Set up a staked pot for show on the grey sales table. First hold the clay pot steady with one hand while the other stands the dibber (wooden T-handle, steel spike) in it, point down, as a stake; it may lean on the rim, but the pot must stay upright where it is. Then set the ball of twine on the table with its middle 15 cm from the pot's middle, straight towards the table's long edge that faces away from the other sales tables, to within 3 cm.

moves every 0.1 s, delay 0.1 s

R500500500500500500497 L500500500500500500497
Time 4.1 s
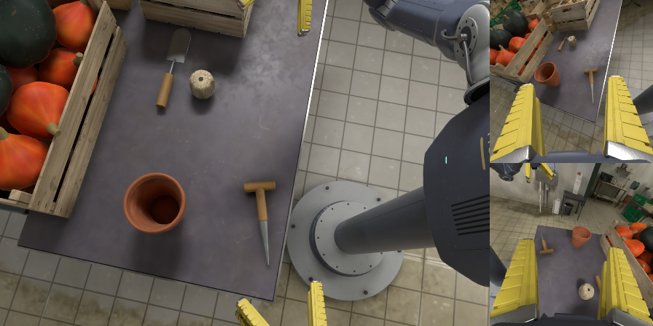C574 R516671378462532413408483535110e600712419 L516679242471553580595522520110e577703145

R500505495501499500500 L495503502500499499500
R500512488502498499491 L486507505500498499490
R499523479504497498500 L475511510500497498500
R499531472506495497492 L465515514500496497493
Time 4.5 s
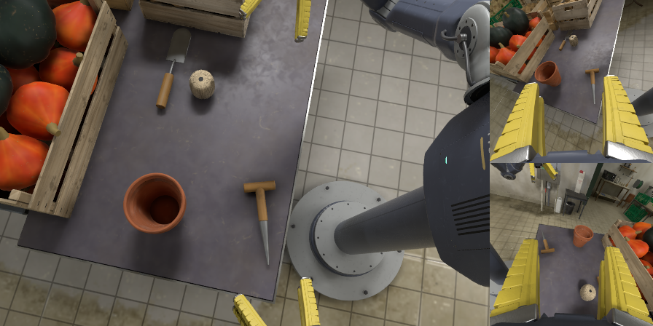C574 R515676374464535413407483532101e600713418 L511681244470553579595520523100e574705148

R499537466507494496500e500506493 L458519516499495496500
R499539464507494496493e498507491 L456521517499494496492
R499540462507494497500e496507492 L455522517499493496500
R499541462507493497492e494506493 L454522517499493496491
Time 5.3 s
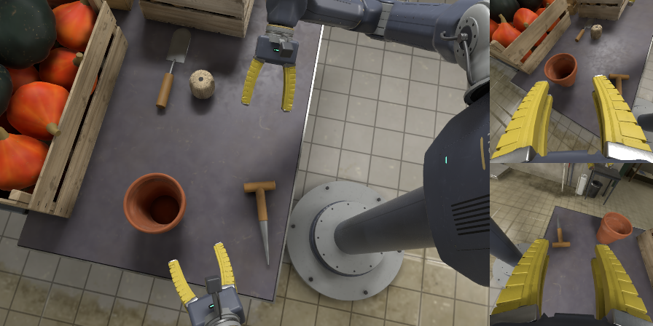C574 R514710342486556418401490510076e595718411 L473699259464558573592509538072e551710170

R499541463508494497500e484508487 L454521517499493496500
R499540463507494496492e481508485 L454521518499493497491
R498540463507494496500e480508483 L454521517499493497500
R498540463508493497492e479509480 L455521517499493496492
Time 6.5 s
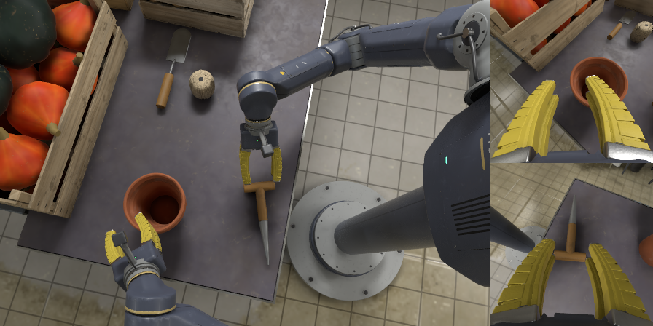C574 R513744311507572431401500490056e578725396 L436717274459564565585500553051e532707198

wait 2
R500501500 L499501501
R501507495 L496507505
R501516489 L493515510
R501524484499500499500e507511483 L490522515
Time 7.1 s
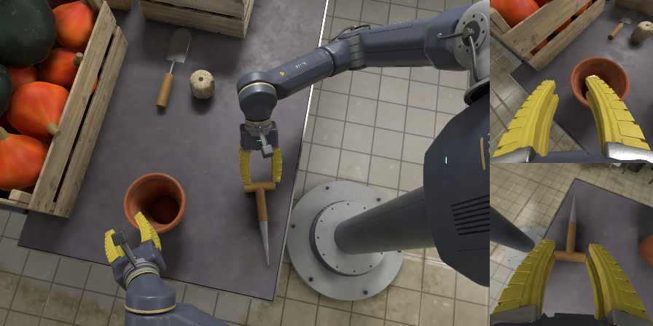C574 R513746309507572431401500490056e579726394 L434719276459564565585500553051e531708201

R502528482e508512480 L489526517
R502526482e507510482 L490524515
R501522486e506508486 L492520511
R501518489 L494515509
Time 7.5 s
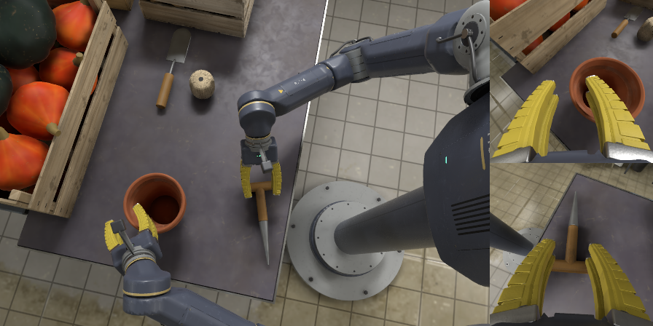C574 R513756303508571430401501490056e581730388 L431728282460564565585500553051e531709207

R501515491 L495514508
R501513492 L496513506
R501511493 L496512505
R501507496 L498507503
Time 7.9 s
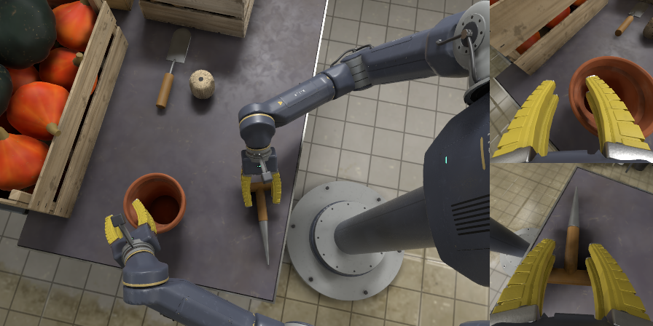C574 R514763298508571430401501490056e582732383 L428735285459564565585500553051e530709212

hold
hold
R500500500500500500460 L500500500500500499460
R500500500500500500460 L500500501500500499460
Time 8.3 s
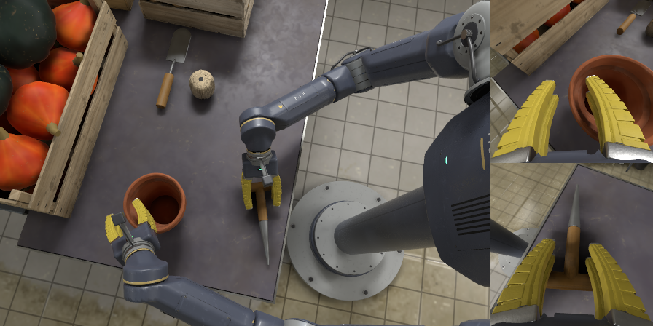C574 R514764297508572431401501490056e583732383 L428737286459564565585500553051e530709213

R500500500500500500460 L500500501500500500460
hold
hold
R500500500500500500462 L500500500500500500464
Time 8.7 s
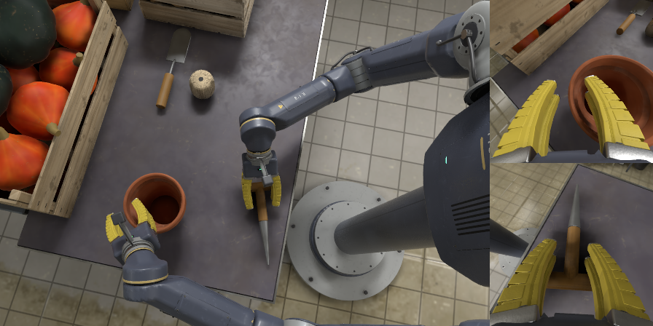C574 R514764297508572431401501490048e583732383 L428737286459564565585500553043e530709213

hold
hold
hold
hold
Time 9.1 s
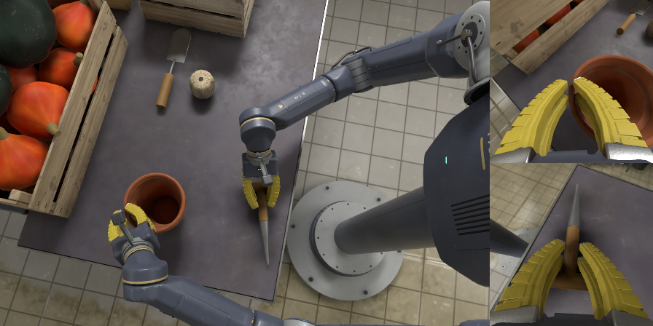C574 R514764297508572431401501490023e583732383 L428737286459564565585500553007e530709213

R500501500 L501500500500500500497
hold
hold
hold
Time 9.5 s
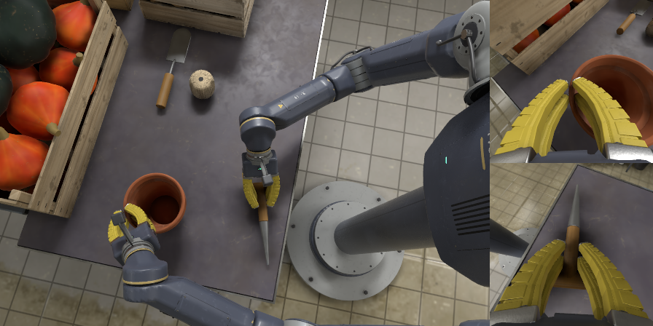C574 R514764298508572431401501490021e583732383 L428736286459564565585500553006e530709213

R500492500502500502500
R499482500504499503500
R498468502507498505500
R498458504509497507500e470481523
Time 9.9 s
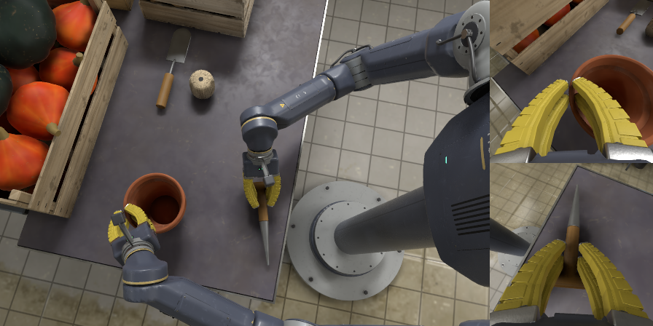C574 R514759298506575434401498489021e579730386 L428736286459564565585500553006e530709213

R498451507510497508500e459471529
R497449509511497508500e452464530
R496449511511496508500e447457528
R495449512511496508500e444451525
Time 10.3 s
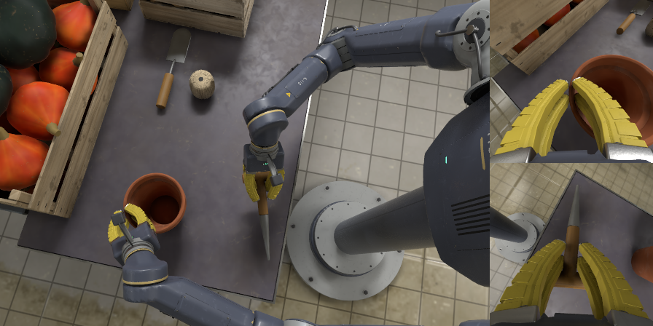C574 R513741300499584445402489485021e565720396 L428736286459564565585500553006e530709213

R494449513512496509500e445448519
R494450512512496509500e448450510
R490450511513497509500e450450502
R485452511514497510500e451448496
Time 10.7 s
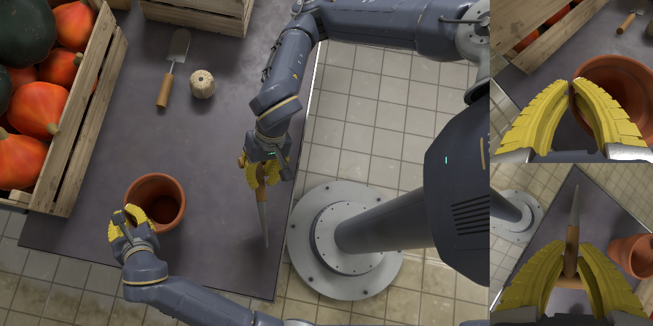C574 R510717306488592462405478476021e538694404 L428736286459564565585500553006e530709213

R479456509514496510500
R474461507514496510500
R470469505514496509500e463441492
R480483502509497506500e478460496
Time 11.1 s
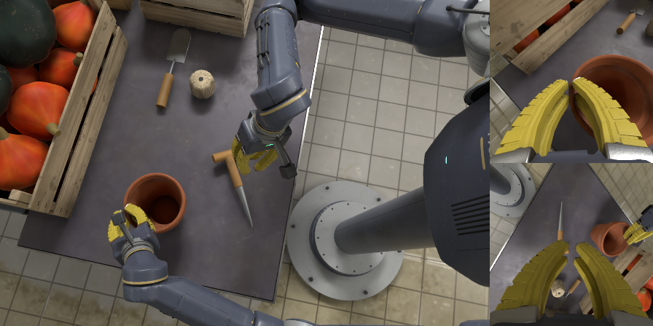C574 R503701310477595479410471467011e523677402 L428736286459564565585500553006e530709213

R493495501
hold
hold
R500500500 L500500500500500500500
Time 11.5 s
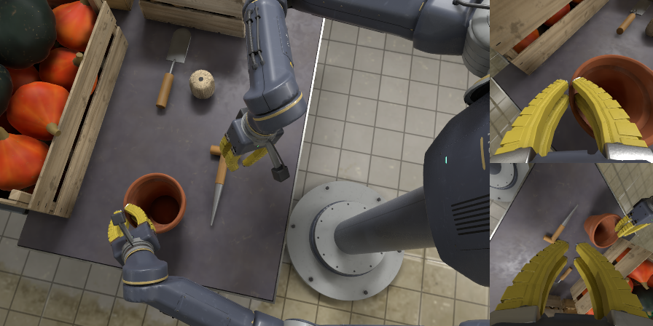C574 R498697310472595486413469463011e518667401 L428736286459564565585500553006e530709213

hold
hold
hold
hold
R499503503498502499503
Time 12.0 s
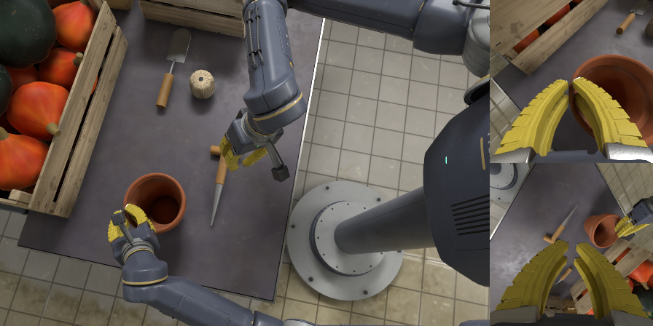C574 R498697310472595485413469463011e518667401 L428736286460564565585500553006e530709213

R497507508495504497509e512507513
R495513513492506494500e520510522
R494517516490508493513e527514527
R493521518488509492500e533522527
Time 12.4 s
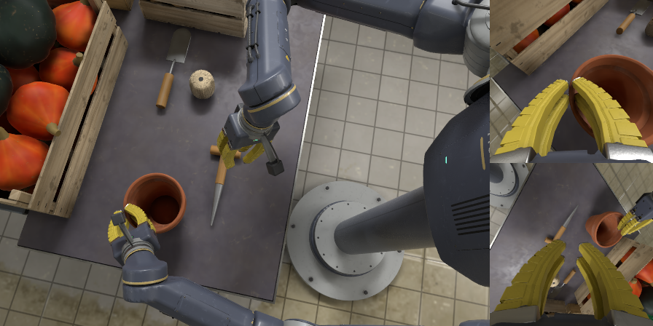C574 R496701314477595479409472471026e526671409 L428736286460564565585500553005e530709213

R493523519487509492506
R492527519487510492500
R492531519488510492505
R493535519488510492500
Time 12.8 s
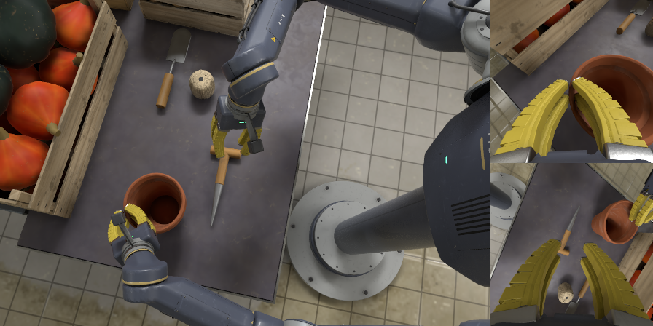C574 R493709321484593466403478487038e537680416 L428736286460564565585500553005e530709213

R493539519488510492505
R493543519488510493500
R493544518488509493506e535526504
R494541515490508494500e529524500
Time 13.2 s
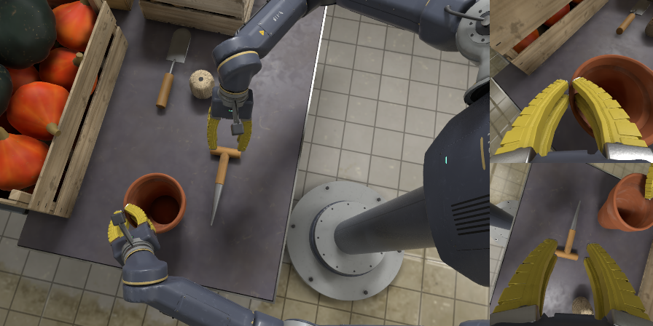C574 R490728330489586450401491506054e557693421 L428736286460564565585500553005e530709213

R495535512492507495500
R496526509494505497500
R497517507496504498500
R499509503
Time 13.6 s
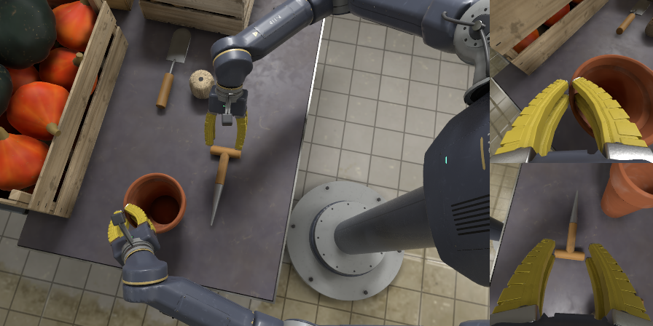C574 R488741335490581442401499515057e563698421 L428736286460564565585500553005e530709213

hold
hold
R500500500500500500500
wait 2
R499508496
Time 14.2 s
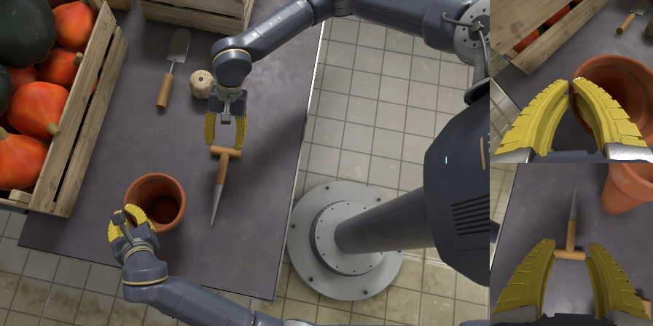C574 R488743335490580441401500517057e564699421 L428736286460564565585500553005e530709213

R498517491
R498526486
R498530484
R499529485500501500500
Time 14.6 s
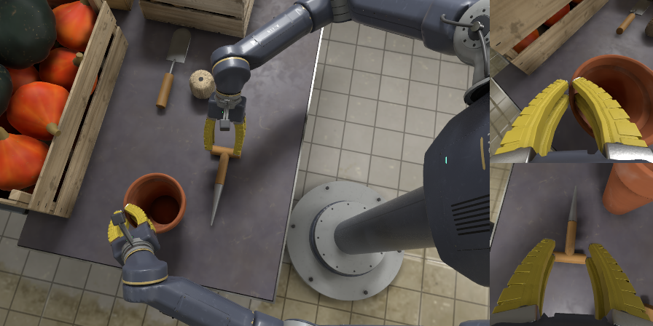C574 R487749332490580441401500517057e564703417 L428736286460564565585500553005e530709213

R498524488500501500500
R499519491
R499515493
R499513494e501509490
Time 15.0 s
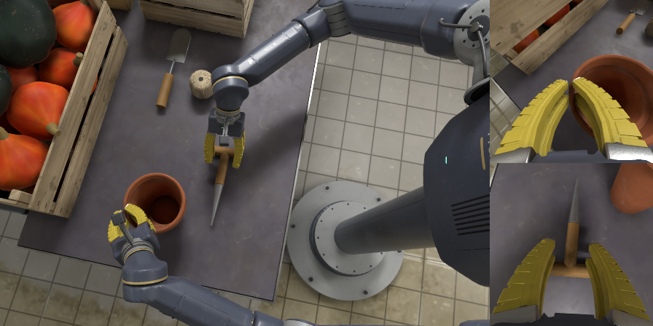C574 R486761326490580441401500517057e563709410 L428736286460564565585500553005e530709213

R499512494
R500508497
hold
hold
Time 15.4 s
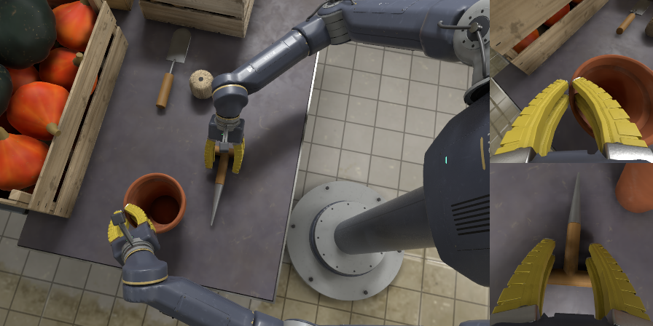C574 R486765325490580441402500517057e563711408 L428736286460564565585500553005e530709213

R499499500500500500460
R499500500500500500460
R500500500500500500460
hold
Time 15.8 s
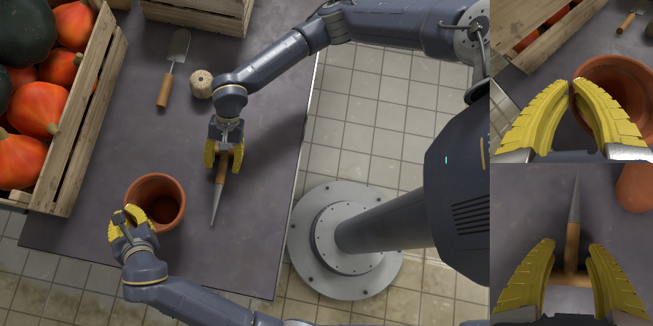C574 R486765325490580441402500517057e563711408 L428736286460564565585500553005e530709213

R500500500500500500460
R500500500500500500467
hold
hold
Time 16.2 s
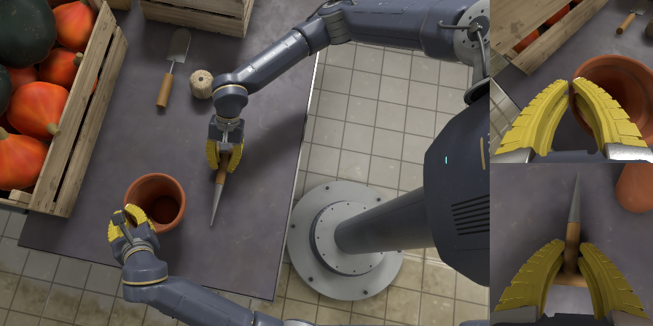C574 R486765325490580441402500517023e563711408 L428736286460564565585500553005e530709213

hold
R500501499
hold
hold
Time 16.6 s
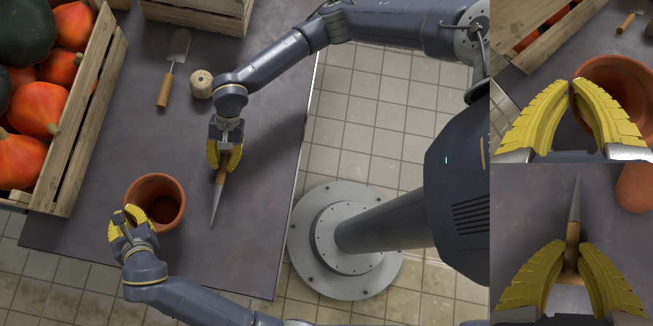C574 R486764325490580441402500517022e563711408 L428736286460564565585500553005e530709213

hold
R500492500502499501500
R500480500505498502500
R500465500508497503500
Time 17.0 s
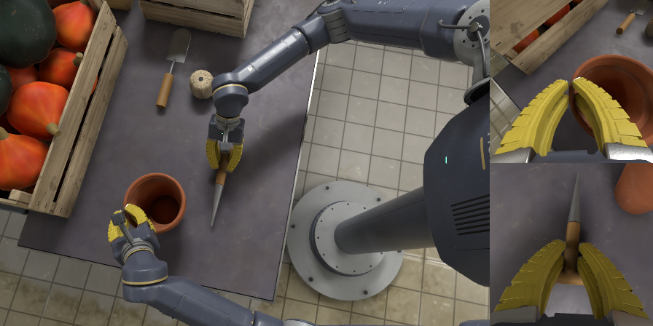C574 R486761325489582443401498516021e562709409 L428736286460564565585500553005e530709213

R502454500511496504500
R504447499513496505500e476473511
R507446498513495505500
R508446498513494505500
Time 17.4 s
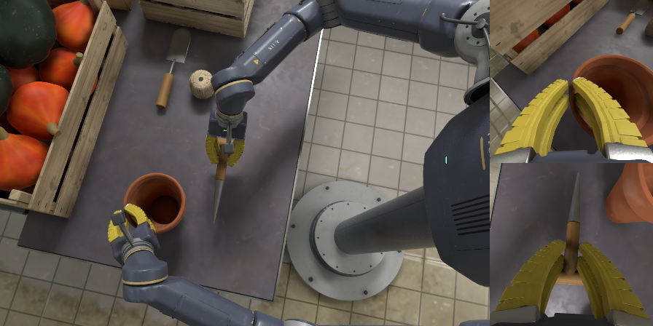C574 R488740324485590458401488509021e552698414 L428736286460564565585500553006e530709213

R508446498514494506500
R507446497515495506500
R505445497515495506500
R500448496516494506500e456456485
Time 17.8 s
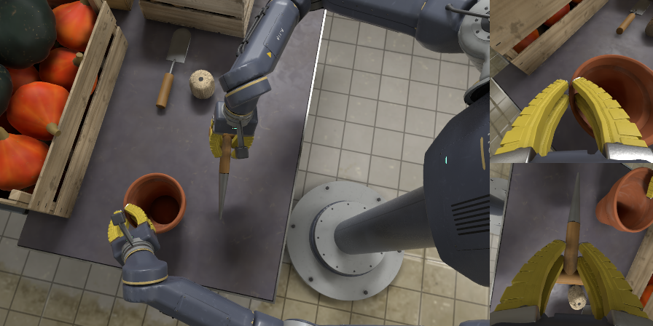C574 R491720323480594474402479500021e541686415 L428736286460564565585500553006e530709213

R495452494517494506500
R488458492517494506500
R481463491517494507500e457438474
R475470489517494507500e461433471
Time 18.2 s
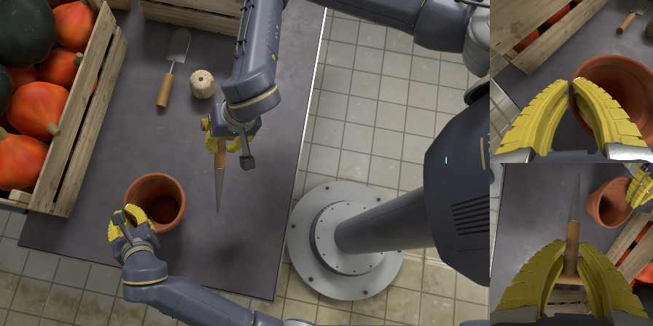C574 R486699320471596498406471483021e518659405 L428736286460565565585500553006e530709213

R469474488517494507500e466432467
R465481488517494507500e472436464
R461485488516494507500e477438460
R457489486516495507500e481442455
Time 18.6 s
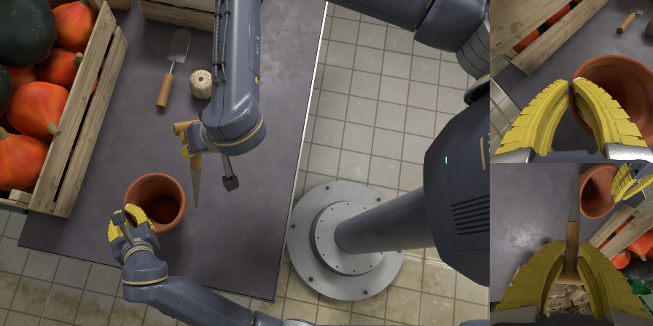C574 R471691315461590519411468467021e505631390 L428736286460565565585500553006e530709213

R456492486516495507500e485448452
R460494487514495507500e490457454
R467495489511495506500e494467461
R476497492508496504500e496481472
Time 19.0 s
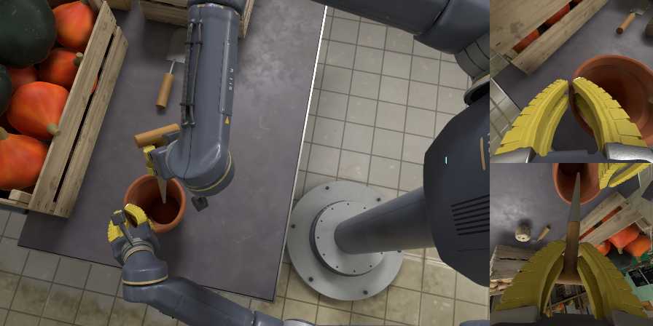C574 R454688311451580534417468455021e500613370 L428736286460565565585500553006e530709213

R485498495505497502500e497492482
R493499497502499501500
hold
R500501500
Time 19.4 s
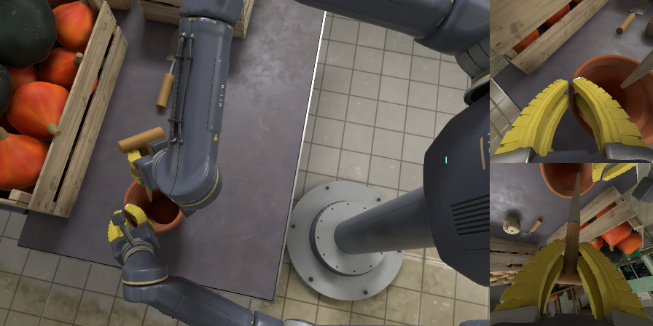C574 R450687309449578537418469452021e499610366 L428736286460564565585500553005e530709213

hold
hold
hold
R500511499e499502495
R500523499e497505491
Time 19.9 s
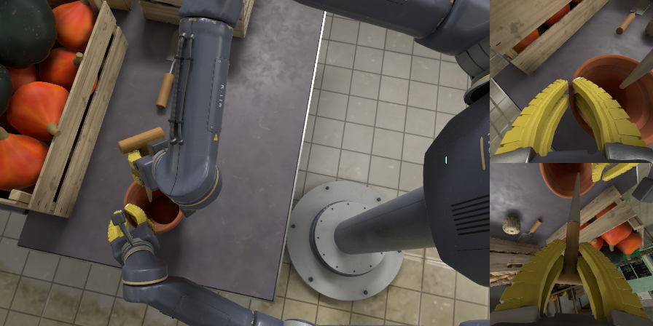C574 R450688309449578537418469452021e499611366 L428736286460564565585500553005e530709213

R500536498
R501544497
R501548498
R500545498501499501500
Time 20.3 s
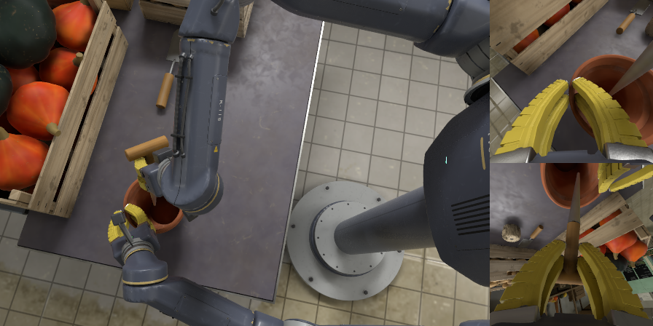C574 R450704308449578537418469452021e497621361 L428736286460564565585500553005e530709213

R500539498
R500531498500500500500
R500522499
R500517499
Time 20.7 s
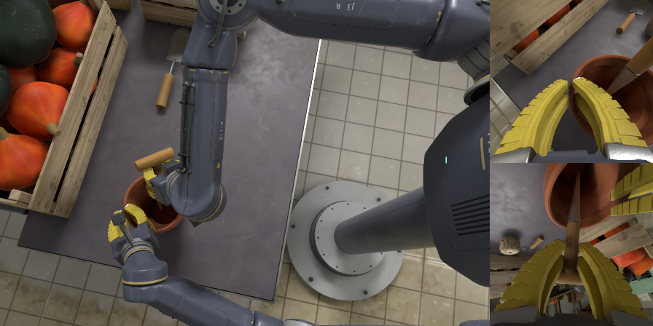C574 R450719308449577538418469451021e496629358 L428736286460564565585500553005e530709213

R500514499
R501513500500500500525
R500508500
hold
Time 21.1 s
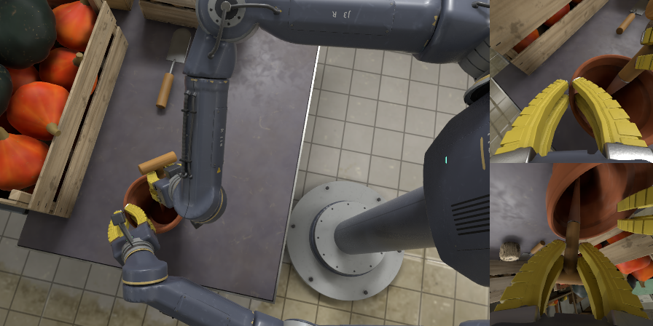C574 R450726307449577538418469451021e496635357 L428736286460564565585500553005e530709213

hold
hold
hold
hold
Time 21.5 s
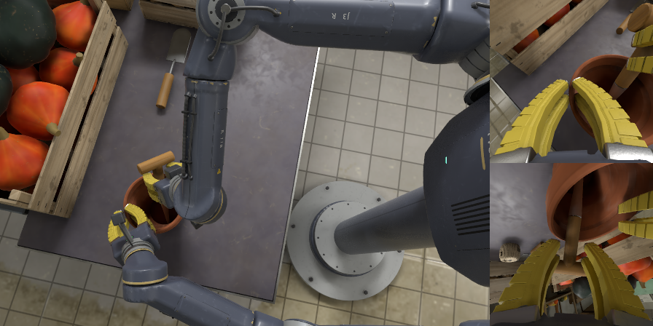C574 R450726307449577537418469451047e496635357 L428736286460564565585500553005e530709213

hold
R505491497
R511482493499500500505e500488501
R518470491498501500500e500480503
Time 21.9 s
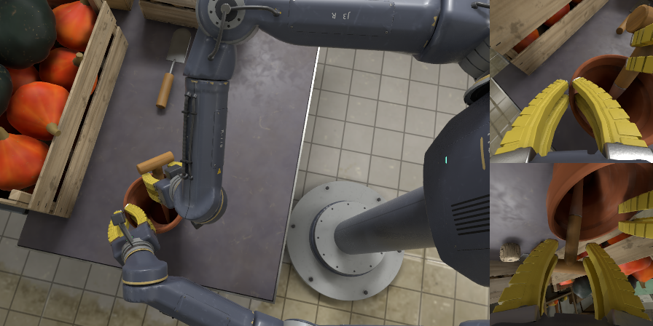C574 R451725307449577538418469452047e496634357 L428736286460564565585500553005e530709213

R522465495497502500511e502474508 L500500500500500500534
R522466508492505500500e505470522
R520473522487509500511e509475541
R516479531485510500500
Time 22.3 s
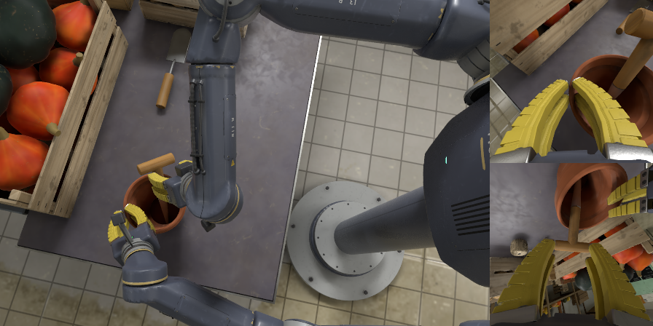C574 R459711306449579534417466456059e497624361 L428736285460564565585500552005e530709213

R515482533484510500504
R514482533484510500500
R514483533484510500504 L500498500500500500507
R514486532485510500500 L503490495
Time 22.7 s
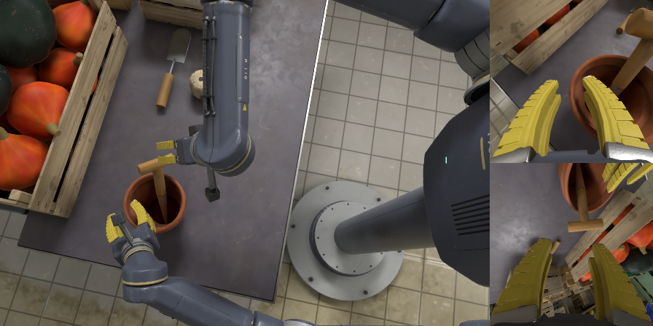C574 R467702321453586520412457481071e507621392 L428736286460564565585500553042e530709212

R513489532485510499503 L507479490500499500510
R512493532484510499500 L513470481500497500500
R510496533484510500504 L518467473500494500525
R509500533485510500500 L524472464500489500500e518503455
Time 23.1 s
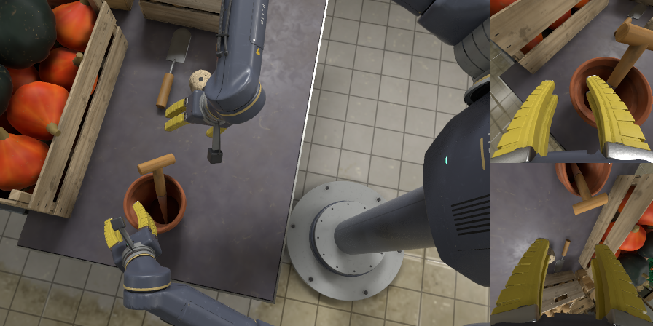C574 R472698335455589506411455504079e521626415 L432727280457564563583500555057e532709202

R509503532485510500504 L529480460500485500533e525505451
R507507532484510500500 L529487461500484500500
R507510533484510500504 L526489466501486500516
R506513533485510501500 L519492474501489499500
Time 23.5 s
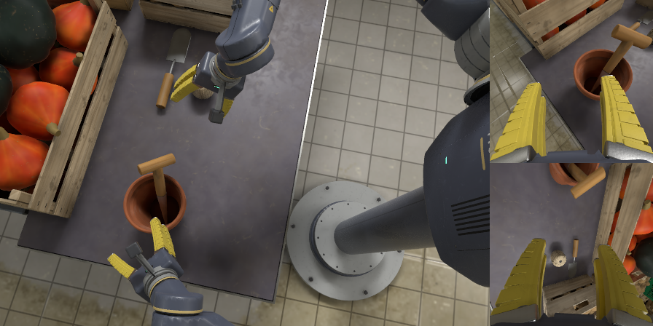C574 R476699348455589492413459528088e540634433 L443718264445564553570501572098e543712185

R505515532485510501504 L513495481500492499500
R504519533484510500500 L506497490
R503522533484510500504 L502499497500499500500
R502527533484510501500
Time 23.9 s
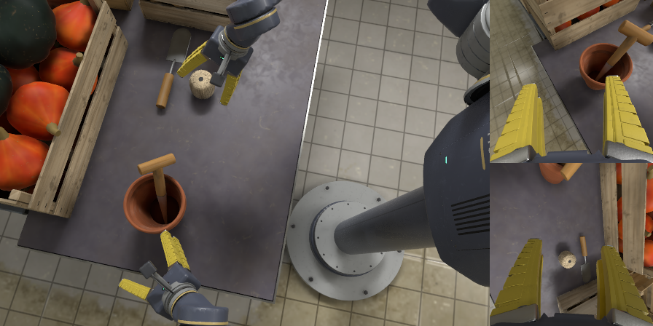C574 R478706362453586479419467549097e560641444 L448716257440564548563500578105e547713182

R500531533484510501503
R499536533485509501500
R498540532485509501509
R497542531485509501500
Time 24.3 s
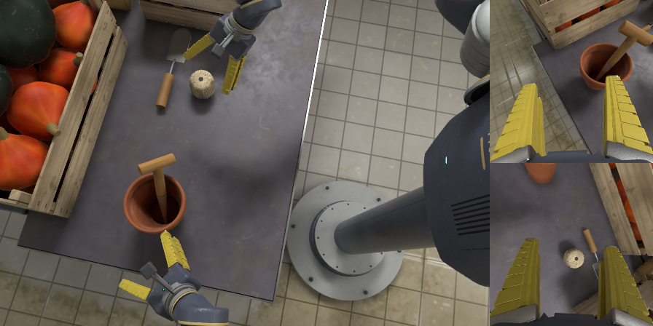C574 R478720376448579467428480566104e572645448 L448716257440564548563500578105e547713182

R497541530485509500500e508507501
R498537527487508500500
R498530522489507501500
R498523517492505501500
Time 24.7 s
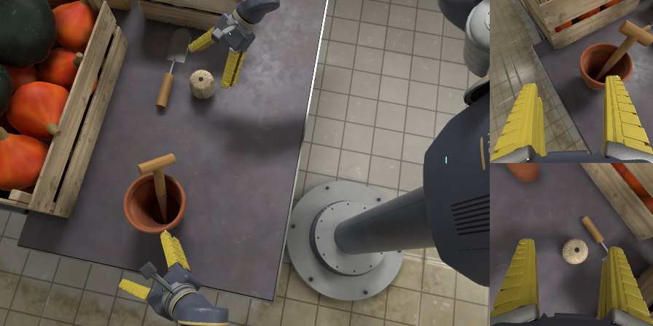C574 R478737388443571459437495577110e574649448 L448716257440564548563500578105e546713182

R498516513495504500500
R499509508497503500500
hold
hold
